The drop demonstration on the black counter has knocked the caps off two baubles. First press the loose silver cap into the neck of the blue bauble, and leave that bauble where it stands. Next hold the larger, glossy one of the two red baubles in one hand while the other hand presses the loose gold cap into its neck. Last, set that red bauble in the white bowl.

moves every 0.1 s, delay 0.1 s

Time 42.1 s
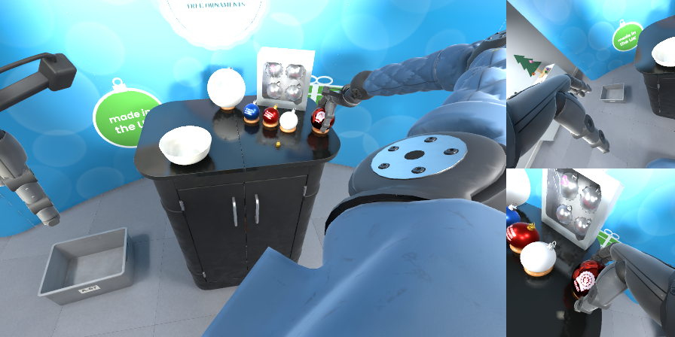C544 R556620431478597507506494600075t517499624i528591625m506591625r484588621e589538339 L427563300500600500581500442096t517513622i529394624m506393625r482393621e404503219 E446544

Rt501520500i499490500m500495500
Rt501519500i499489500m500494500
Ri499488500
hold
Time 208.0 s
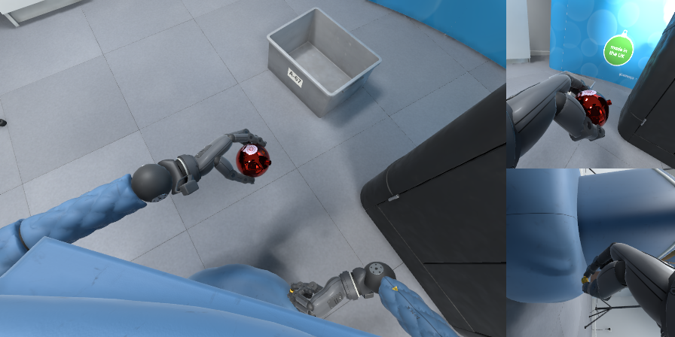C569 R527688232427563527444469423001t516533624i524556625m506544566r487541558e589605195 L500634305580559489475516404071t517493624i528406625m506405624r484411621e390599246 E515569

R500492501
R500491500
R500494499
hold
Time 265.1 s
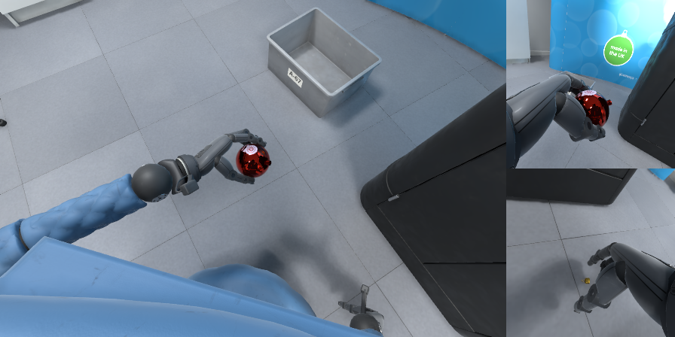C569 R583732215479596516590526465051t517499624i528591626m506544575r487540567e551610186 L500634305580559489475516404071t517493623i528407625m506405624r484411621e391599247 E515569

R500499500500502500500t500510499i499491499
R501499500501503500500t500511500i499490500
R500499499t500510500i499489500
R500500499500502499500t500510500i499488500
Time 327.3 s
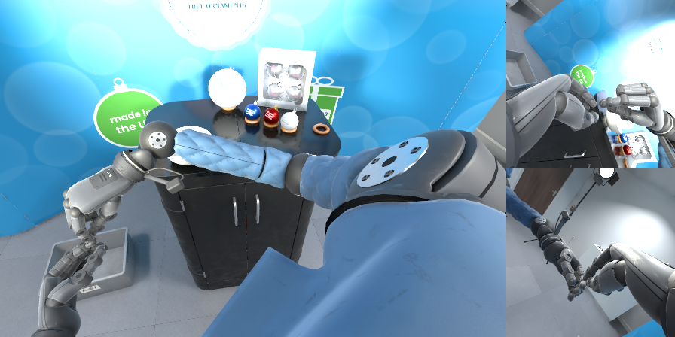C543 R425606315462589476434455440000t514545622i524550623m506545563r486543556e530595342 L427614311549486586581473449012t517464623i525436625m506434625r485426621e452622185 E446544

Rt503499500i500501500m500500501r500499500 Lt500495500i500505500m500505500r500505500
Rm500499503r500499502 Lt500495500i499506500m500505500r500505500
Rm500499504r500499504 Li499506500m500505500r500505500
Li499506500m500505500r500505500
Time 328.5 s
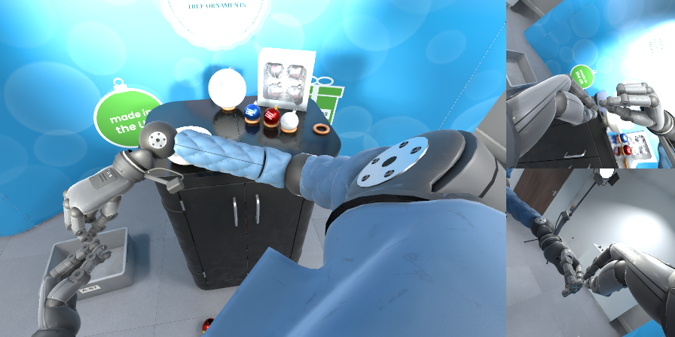C543 R425606315462589476434455440000t514543622i524552624m506544569r487541561e530595342 L427614311549486586581473449000t516457623i524447625m506447624r487448621e452622185 E446544

Li500503499m500501500
Ri500500499 Lm500501500
hold
hold
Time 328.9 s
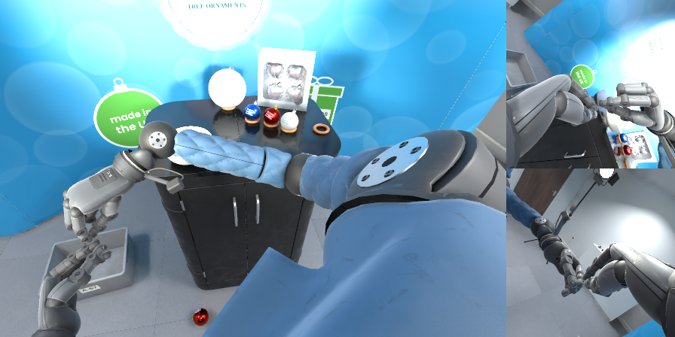C543 R425606315462589476434455440000t514542622i524552624m506544569r487541561e530595342 L427614311549486586581473449000t516457623i524447625m506447624r487448621e452622185 E446544

hold
Lt501497499
hold
Ri500499500
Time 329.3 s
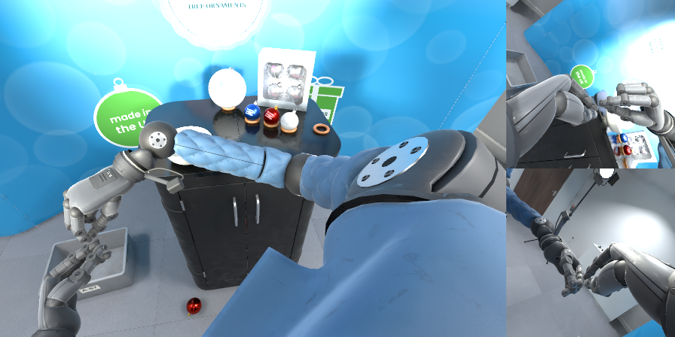C543 R425606315462589476434455440000t515543622i524553624m506544569r487541561e530595342 L427614311549486586581473449000t516457623i524447625m506447624r487448621e452622185 E446544

hold
hold
hold
hold
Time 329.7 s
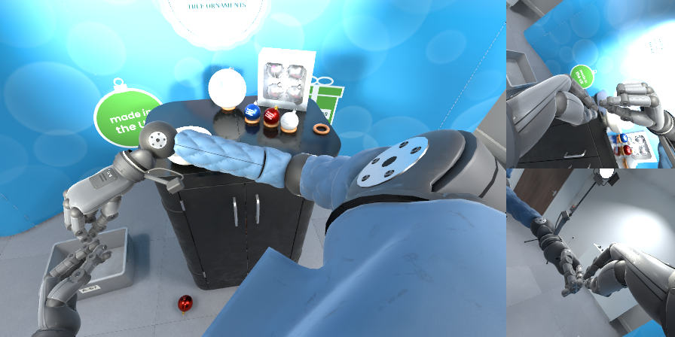C543 R425606315462589476434455440000t515543622i524552624m506544569r487541561e530595342 L427614311549486586581473449000t516458623i524447625m506447624r487448621e452622185 E446544

hold
hold
Li500503499
hold
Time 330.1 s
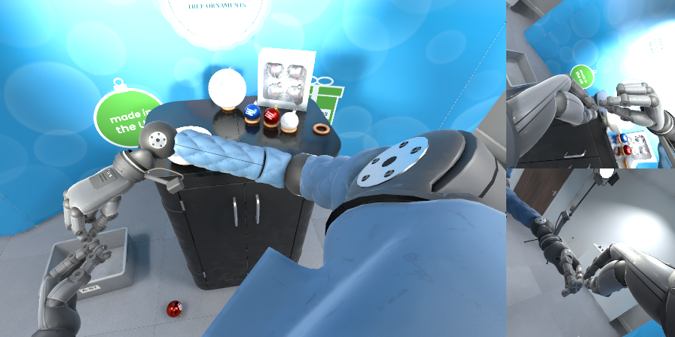C543 R425606315462589476434455440000t515543622i524552624m506544569r487541561e530595342 L427614311549486586581473449000t516458623i524447625m506447624r487448621e452622185 E446544

hold
hold
hold
hold
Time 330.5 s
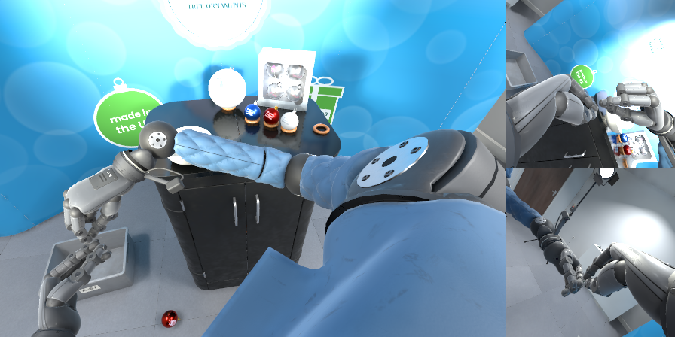C543 R425606315462589476434455440000t515543622i524552624m506544569r487541561e530595342 L427614311549486586581473449000t516458623i524447625m506447624r487448621e452622185 E446544

hold
hold
Rt502501500 Lt500497498
Li500502499
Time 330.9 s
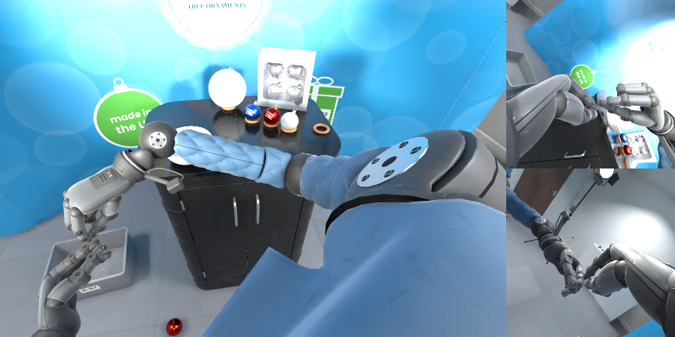C543 R425606315462589476434455440000t515543622i524552624m506544569r487541561e530595342 L427614311549486586581473449000t516458623i524447625m506447624r487448621e452622185 E446544

hold
Lt501497499
hold
hold
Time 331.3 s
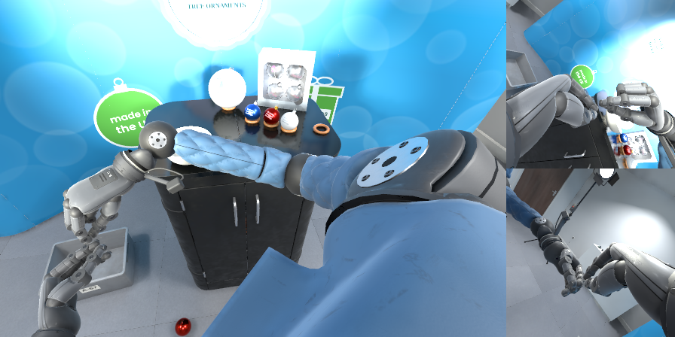C543 R425606315462589476434455440000t515543622i524552624m506544569r487541561e530595342 L427614311549486586581473449000t516458623i524447625m506447624r487448621e452622185 E446544

hold
hold
hold
hold
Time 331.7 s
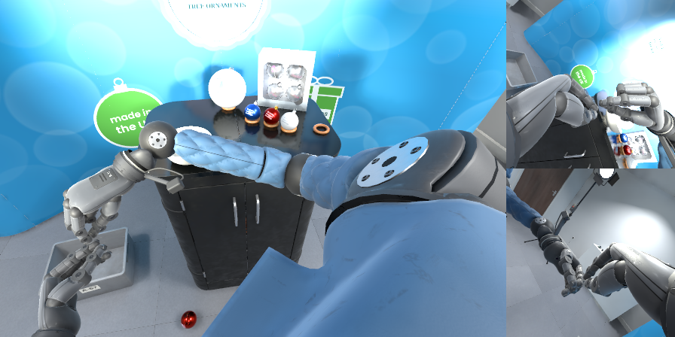C543 R425606315462589476434455440000t515543622i524552624m506544569r487541561e530595342 L427614311549486586581473449000t516458623i524447625m506447624r487448621e452622185 E446544

hold
hold
hold
hold
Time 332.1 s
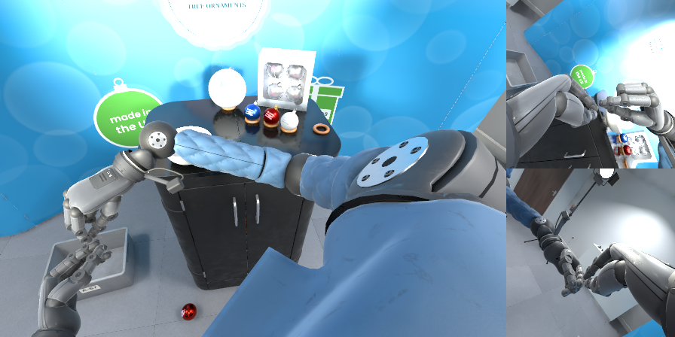C543 R425606315462589476434455440000t515543622i524552624m506544569r487541561e530595342 L427614311549486586581473449000t516458623i524447625m506447624r487448621e452622185 E446544

hold
Li500503500
hold
Li500503499
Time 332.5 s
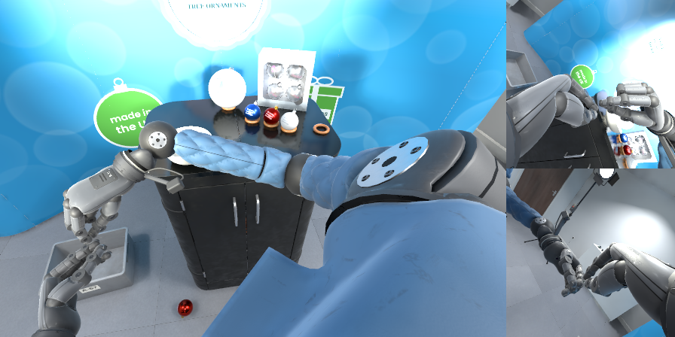C543 R425606315462589476434455440000t515543622i524552624m506544569r487541561e530595342 L427614311549486586581473449000t516458623i524447625m506447624r487448621e452622185 E446544

hold
hold
hold
hold
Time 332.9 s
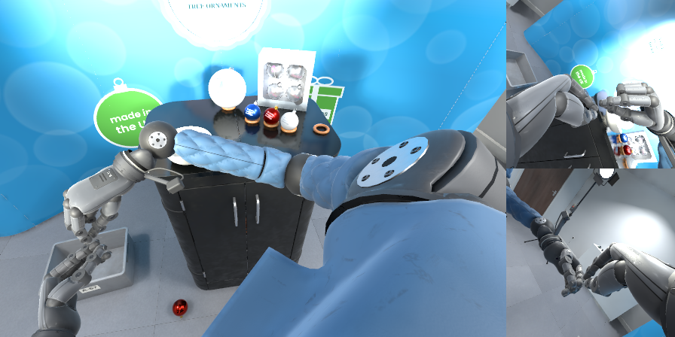C543 R425606315462589476434455440000t515543622i524552624m506544569r487541561e530595342 L427614311549486586581473449000t516458623i524447625m506447624r487448621e452622185 E446544

hold
hold
hold
hold
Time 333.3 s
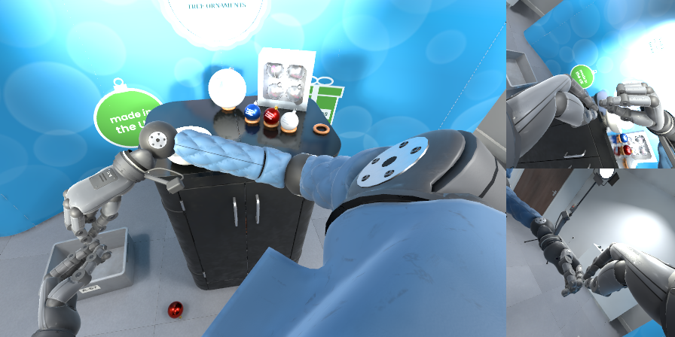C543 R425606315462589476434455440000t515543622i524552624m506544569r487541561e530595342 L427614311549486586581473449000t516458623i524447625m506447624r487448621e452622185 E446544

hold
hold
Rt501501500
hold
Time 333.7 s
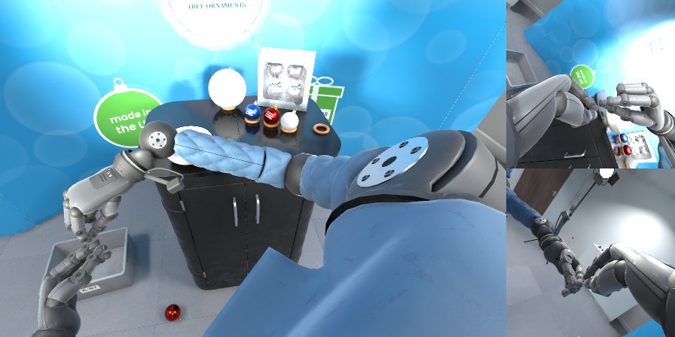C543 R425606315462589476434455440000t515543622i524552624m506544569r487541561e530595342 L427614311549486586581473449000t516458623i524447625m506447624r487448621e452622185 E446544

hold
hold
hold
hold
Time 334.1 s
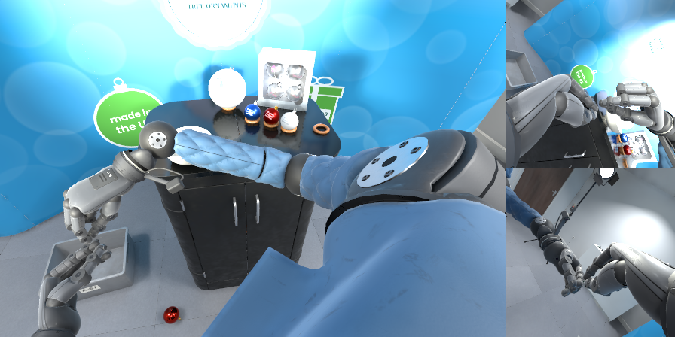C543 R425606315462589476434455440000t515543622i524552624m506544569r487541561e530595342 L427614311549486586581473449000t516458623i524447625m506447624r487448621e452622185 E446544

hold
hold
hold
hold
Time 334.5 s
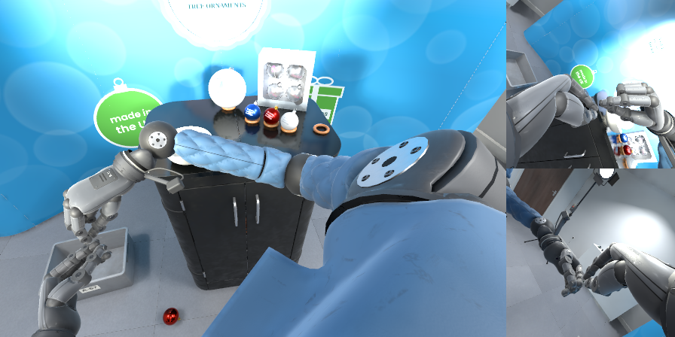C543 R425606315462589476434455440000t515543622i524552624m506544569r487541561e530595342 L427614311549486586581473449000t516458623i524447625m506447624r487448621e452622185 E446544

hold
E502502
E517519
E544547
L500498499 E571574
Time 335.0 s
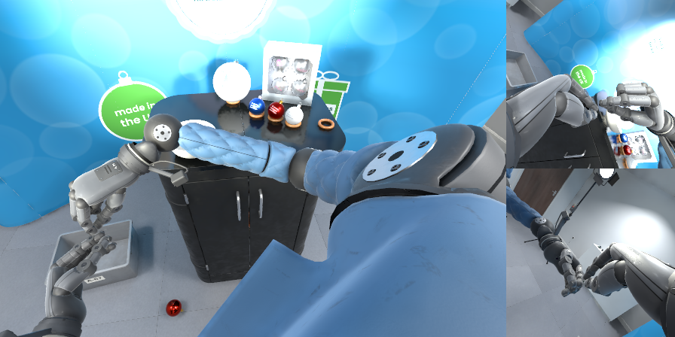C545 R427606317462589476433455441000t515543622i524552624m506544569r487541561e532594342 L428613312551486585580473447000t516458623i524447625m506447624r487448621e451622186 E449546

E583586
E573576
E546549
hold
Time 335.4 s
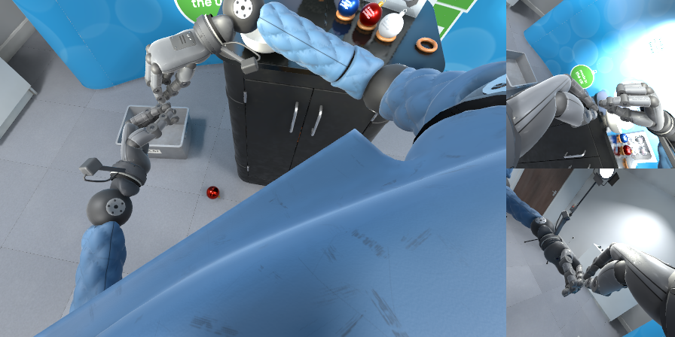C564 R453598342456589489418455464000t515543622i524552624m506544569r487541561e561587334 L453606337574486566561473426000t516458623i524447625m506447624r487448621e436615210 E467566

hold
hold
hold
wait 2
R505492501500501499500 L493504495500500503500
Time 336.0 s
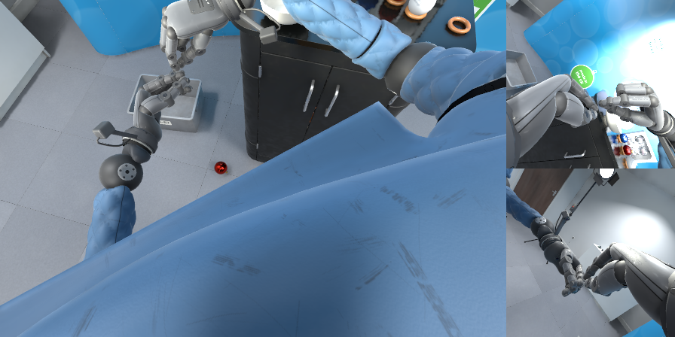C569 R464597343455589492415455471000t515543622i524552624m506544569r487541561e571586327 L463605338579486560555473421000t516458623i524447625m506447624r487448621e437614213 E470569

R510486504499503498500 L485511492500501506500
R511488503499504498500 L484510492500501506500
R506495500 L491505495
hold
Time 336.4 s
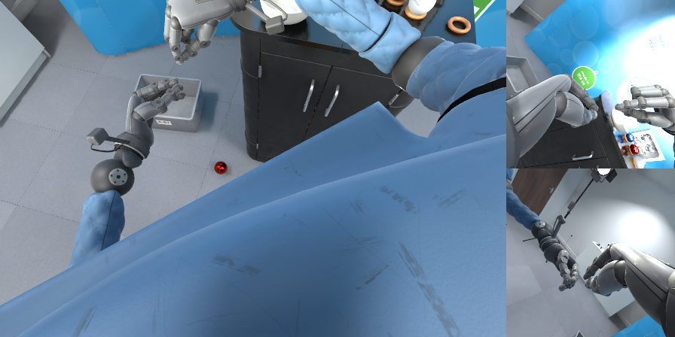C569 R467594345457590493413457474000t515543622i524552624m506544569r487541561e574584328 L458609336580492559556476421000t516458623i524447625m506447624r487448621e429613211 E470569

hold
R507499498499504498500 L492504496500500503500
R515499496497508495500t501499500i500500499m500500501r500500501 L484511493499500506500t501498500i500501500m500499500r500499500
R522499494496511493500t501492501i500506501m500500504r500500504 L478514491499501510500t500505500i500495500m500495500r499494500
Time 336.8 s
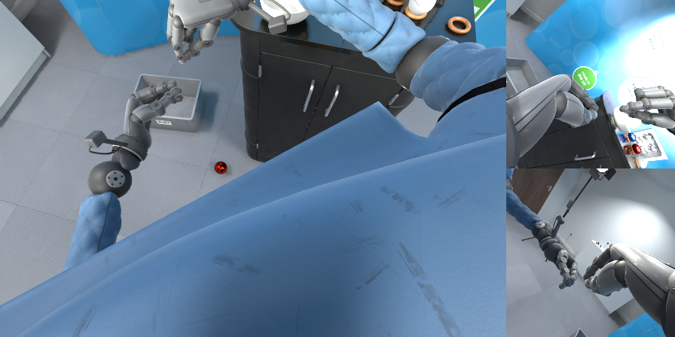C569 R469594345458591494412458477000t515543622i524552624m506544569r487541561e576584328 L457611336581494559556477421000t516458623i524447625m506447624r487448621e427612211 E470569

R526499494496513492500m500500505r500499505 L475515490499502513500t500516500i501485500m500487500r499489500
R527500495495514491500t501488501i501510501m500500505r500499505 L473515490499502514500t500522500i502480500m500481500r498479500
R526502495495514491500t501495500i501503500 L474514491498502515500t500523501i502478500m500481501r498478500
R522506494495514491500t501492500i501507500r500500501 L475513491498502516500t500521501i502480500m500481501
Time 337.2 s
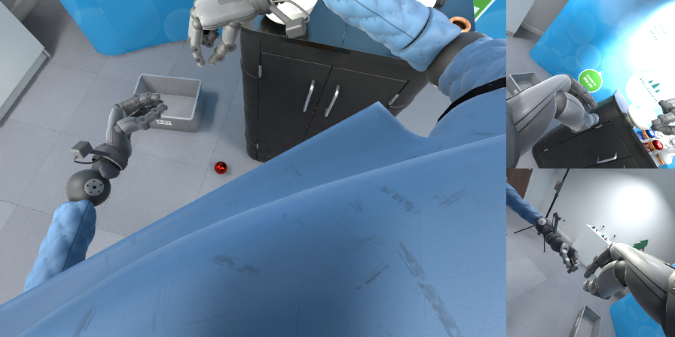C569 R480594343468595494405468497000t516535623i525559625m506544573r487540566e587580326 L446618332581510557558486420019t516470623i525435625m506435624r486437621e413608208 E470569

R519511493495514491500t500498500i500502500 L476513491499502515500t501515500i501486499m500485500r499486500
R514516493495514491500t501493500i501507500 L475513491499502515500r499490500
R509521493495514491500t500490500i501510500 L475514491499502515500
R505526492495514490500t500485500i501515500 L476513491499502515500i500499500m500499500
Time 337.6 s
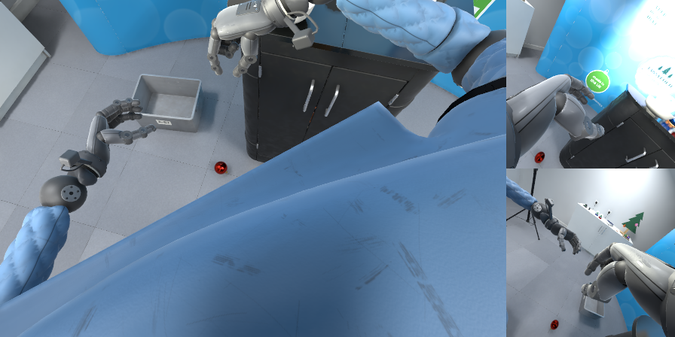C569 R489600341480598493404482520009t516529623i525564625m506544575r487540567e594578323 L435626328578530554557498418060t517491624i527415625m506415625r484416621e403602206 E470569

R503529491495514490500t500482500i502517500 L476514491498502515500
R502530492496514491500t500481500i501518500 L476514491498502516500
R501531492496514491500t501481500i502518500 L477513492499501515500
R500533493495514491500t500482500i501517500 L482510493499501512500
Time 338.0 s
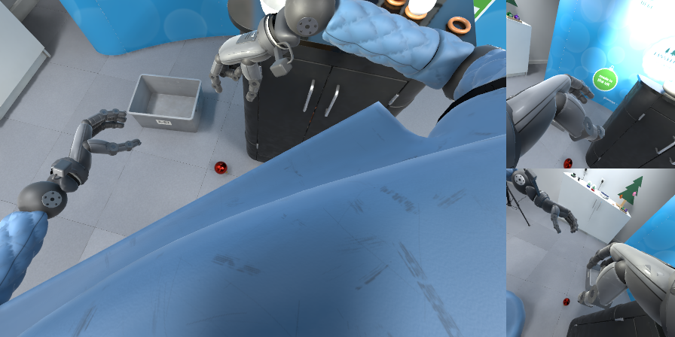C569 R491613337492599488409498542038t517509623i527584625m506544575r487540567e592583320 L424633324570549551554510416063t517493623i527414624m506414625r484413621e395597204 E470569

R499537495495514491500t500484498i501515498 L487507495499501508500
R496542498496514492500 L494503497500501504500
R493546501496513492500
R491548503496511493500
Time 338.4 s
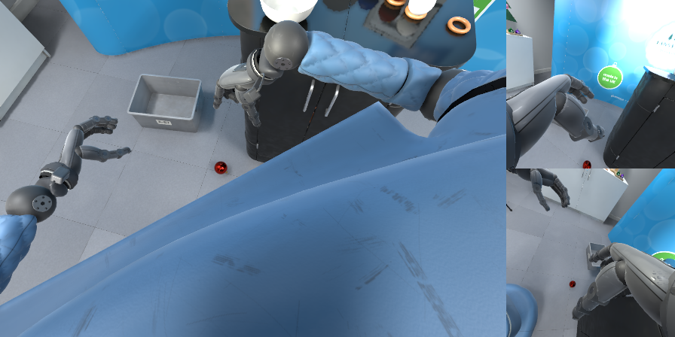C569 R491630336502598481421513560068t517489622i529602625m506544575r487540567e585591316 L417637322564559550551516415063t517493623i527414625m506414625r484413621e392594204 E470569

R490548504497510493500
R490547505498511493500
R490545505498510494500
R492537503498508495500
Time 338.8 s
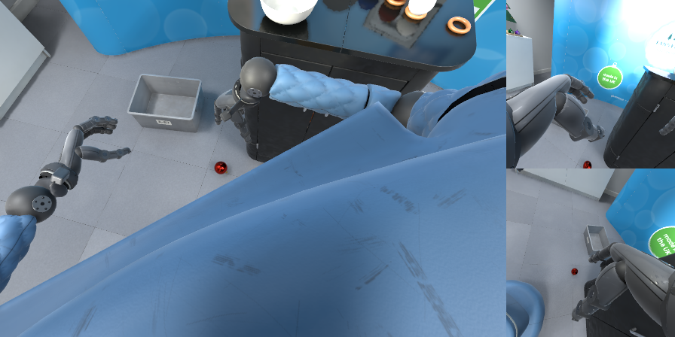C569 R487652337510596474435526572068t517487622i529601625m506544575r487540567e574599311 L417637322564559550551516415063t517493623i527414625m506414625r484413621e392594204 E470569

R495526502499506497500
R498512501500503499500
hold
R501499499500500500500
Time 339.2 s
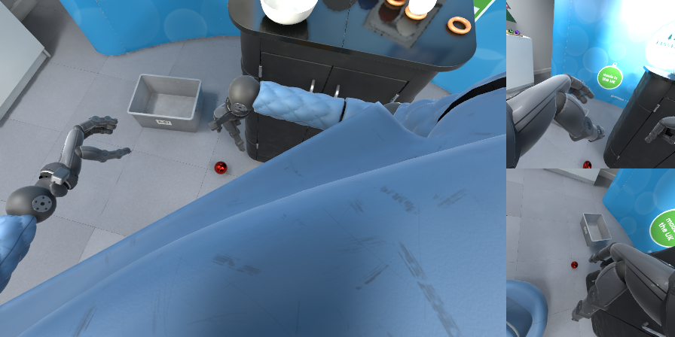C569 R484664338513595471443531576068t517487622i529601625m506544575r487540567e567603309 L417637322564558550551516415063t517493623i527414625m506414625r484413621e393594204 E470569

hold
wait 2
R501498500
R501498501 L502498500
R501499501
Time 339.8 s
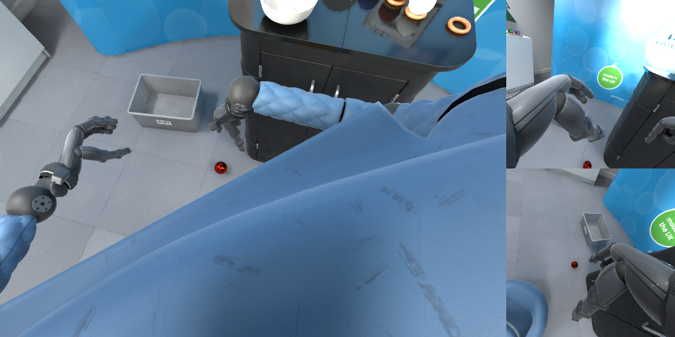C569 R484664339513595471443531576068t517487622i529601625m506544575r487540567e566603309 L417637322564559550551516415063t517493623i527414625m506414625r484413621e392594204 E470569

hold
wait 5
L501499499
R501501499 L501502499
R501505499e499507499 L500505499e501508501
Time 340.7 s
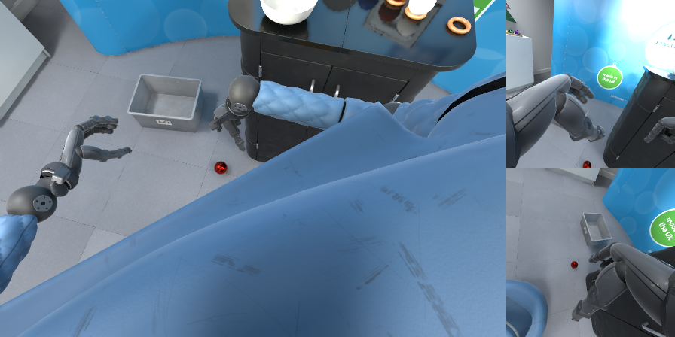C569 R484664339513595471443531576068t517487622i529601625m506544575r487540567e566603309 L418637323564558550551516415063t517493623i527414625m506414625r484413621e393595204 E470569

R500509499e498513498 L500508500e502514500
R500511499e498516498 L501512499e501516500
R500513500e499518499 L501513500e500517500
R501517500e499521499 L501517499e500520500
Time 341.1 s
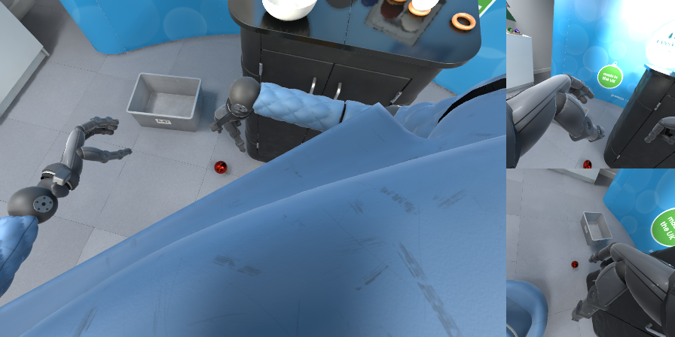C569 R483662340513595471444531576068t517487622i529601625m506544575r487540567e565601309 L417635324564559549551516415063t517493623i527414625m506414625r484413621e392593206 E470569

R501520500e498523499 L501519499e500521501
R500522499e498523498 L501522499e499521502
R500524499e498523498 L501524499e499521502
R501522499e498523499 L500522499e499521502
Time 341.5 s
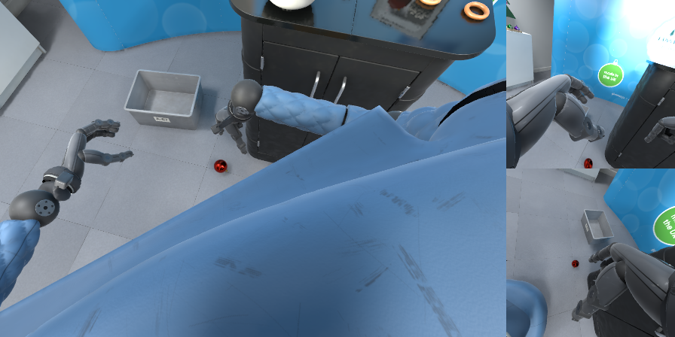C569 R487667335512595471444531577068t517487622i529601625m506544575r487540567e568606303 L420640319564558549551516415063t517493623i527414625m506414625r484413621e395598200 E470569

R501520499e499522500 L500520500e499521501
R500519499e499522500 L501519499499500500500e500522501
R501519500e499522500 L502518499e500522500
R501519499e499522501 L501518499e500522501
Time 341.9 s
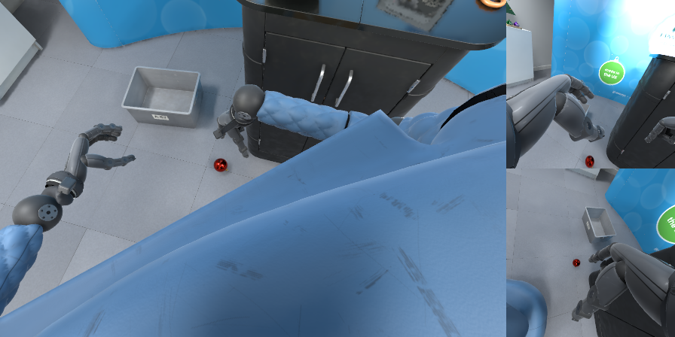C569 R486669335513595471444531576068t517487622i529601625m506544575r487540567e568608303 L420642319564559549551515415063t517493623i527414625m506414625r484413621e395599201 E470569

R500519499e499522501 L500519500e500522501
R500518499e498522501 L501519500e500522501
R501519500e498522501 L501519499e499522501
R501519500e499522501 L501518499e500522500
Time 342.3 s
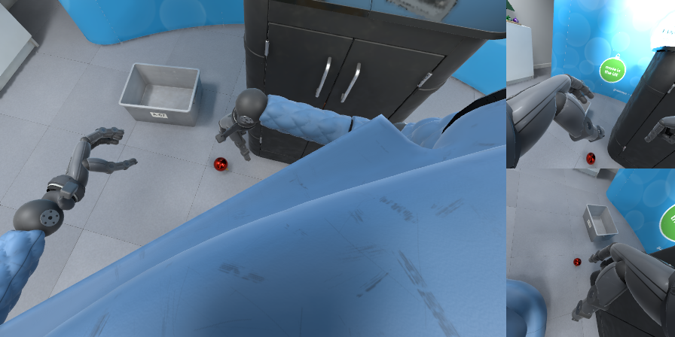C568 R486666340513595471443531576069t517487622i529601625m506544575r487540567e567606309 L419639324564559549551515416063t517493623i527414625m506414625r484413621e395597205 E470569

R501520499e499522501 L501519499e500522501
R501519499499500500500e499522501 L501519499e499522501
R501518499e499522501 L500518500e500522501
R500518499500500500500e499521501 L500517500e500522501
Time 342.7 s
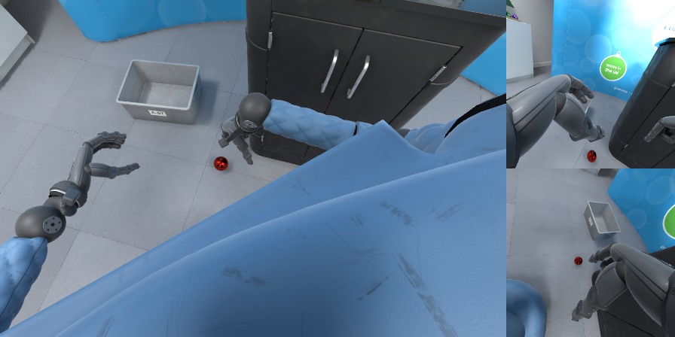C569 R491665332513595470443532576069t517487622i529601625m506544575r487540567e573605300 L425638315564559549551515415063t517493623i527414625m506414625r484413621e400596196 E470569

R500518499e499521501 L501518499e499521501
R501520499e499522501 L501520499e499521501
R501520500e499522501 L501520499e499522501
R500518500e499522501 L501518500e500522501
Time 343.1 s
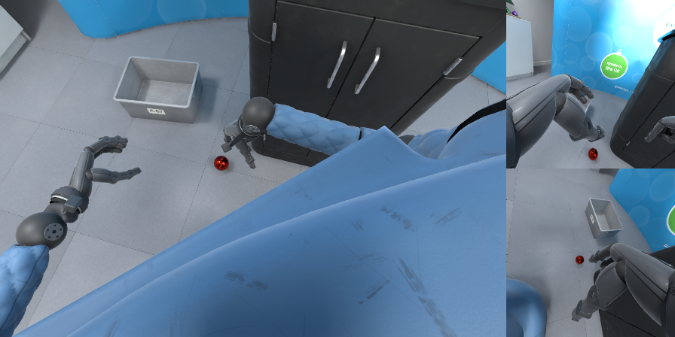C569 R492667327513595470443532576069t517487622i529601625m506544575r487540567e574608296 L426640311564559549551515415063t517493623i527414625m506414625r484413621e401599191 E470569

R500517500e499521502 L501517499e500522501
R500520499e499522501 L501519499e499521501
R501520499e499522501 L500519500e499521501
R500518499e499522501 L500518500e499522501
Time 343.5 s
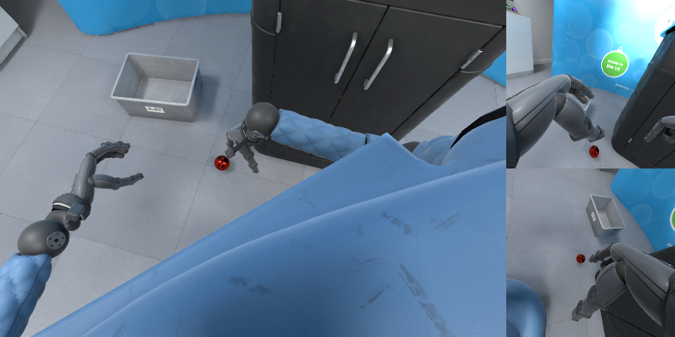C569 R491666320513595470444532576069t517487622i529601625m506544575r487540567e572607288 L424638304564559549551515415063t517493623i527414625m506414625r484413621e399598185 E470569

R501518500e499522502 L501519499e499522501
R501520500e499522501 L501520499e499522501
R501520500e498522501 L501520499e499521501
R500518499e498522501 L501518500e500521501
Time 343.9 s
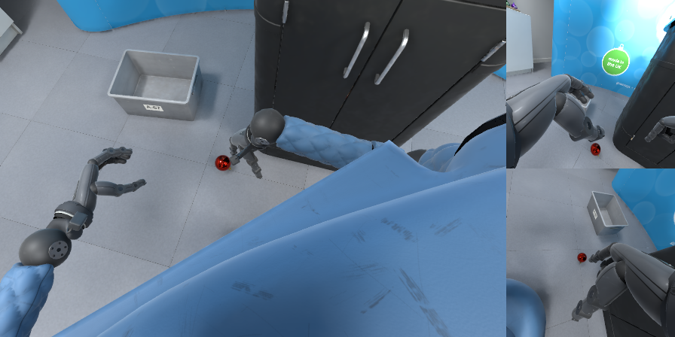C569 R493668320513595470443532576069t517487622i529602625m506544575r487540567e574610289 L426641304564559549551515415063t517493623i527414625m506414625r484413621e401601184 E470569

R500518499e499521501 L500517500e500521501
R500518499e499521501 L500517500e499521501
R501519500e499522501 L501519499e499521501
R501520500e499522501 L501520499e499521501
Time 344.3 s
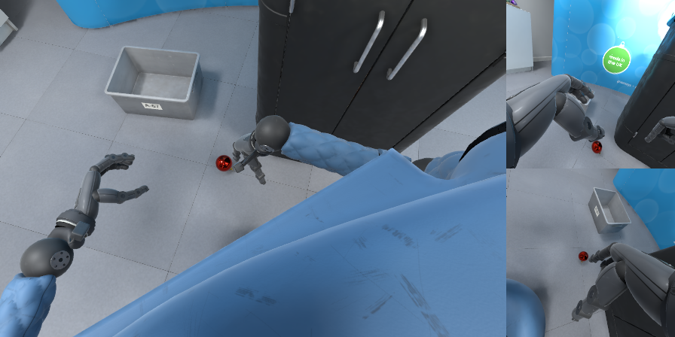C568 R497665317513595470443532576069t517487622i529602625m506544575r487540567e579608286 L431638301564559549551515415063t517493623i527414625m506414625r484413621e406599181 E470569

R500520499e498522501 L501519499e499521501
R500519499e498522500 L501519500e499521501
R500518500e498522500 L500518500e499521502
R500518500e498522500 L500518500e499520501
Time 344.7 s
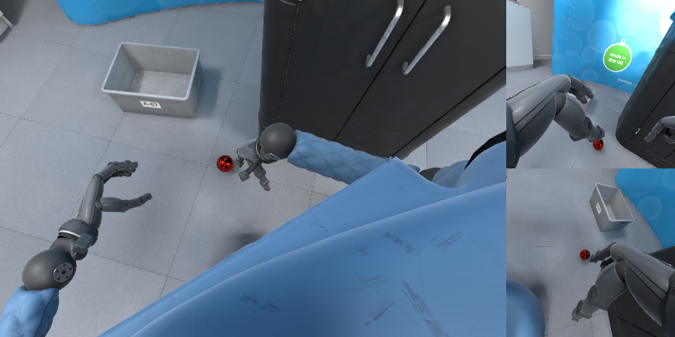C569 R501668309513595470444532576069t517487622i529602625m506544575r487540567e583611278 L434641294564559549551515415063t517493623i527414625m506414625r484413621e409602174 E470569

R500518500e498521500 L501518499e499520501
R501517500e499521500 L501516499e499520501
R500514500e499521500 L500513500e500520500
R500511500e499519500 L500510500e500518500
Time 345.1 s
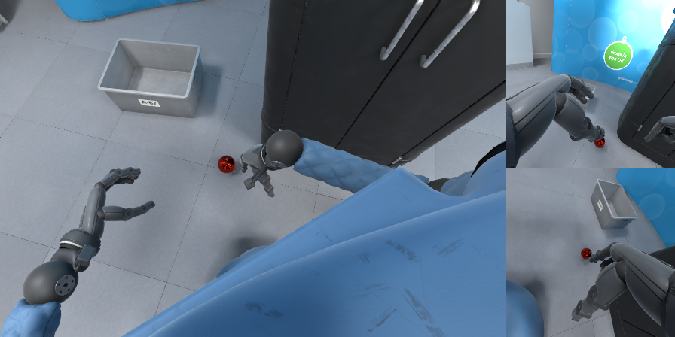C569 R509661306513595470444532577069t517487622i529602625m506544575r487540567e590606274 L442634291565559548550515415063t517493623i527414625m506414625r484413621e416596171 E470569

R500507500e499513499 L501507500e500512501
R500504499501500500500e498507498 L501504500501500500500e499506501
R500501499e498503497 L501501499e499502501
Le499500501
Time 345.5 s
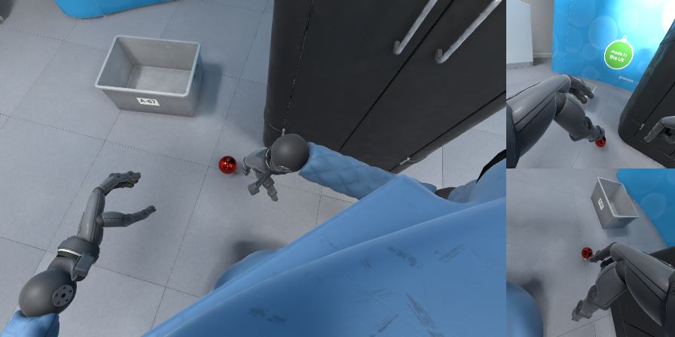C569 R504659301513595471443531576069t517487622i529602625m506544575r487540567e586606268 L438631285564559549551515415063t517493623i527414625m506414625r484413621e413596164 E470569

R501500500
hold
hold
L500499500
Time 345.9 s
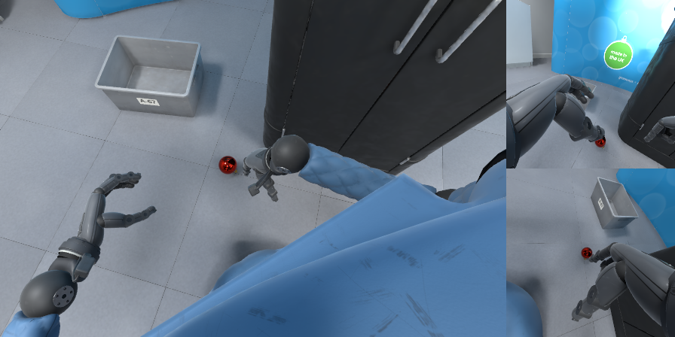C569 R505659301513595471443531576069t517487622i529602625m506544575r487540567e586606268 L438632285564558549551516415063t517493623i527414625m506414625r484413621e413595164 E470569

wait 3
L501500499
R500505499e496507495 L501505499e499506502
R501514499499500500500e494517490 L501514499499500500500e499514502
R501521499e493523488 L500522500e499519502
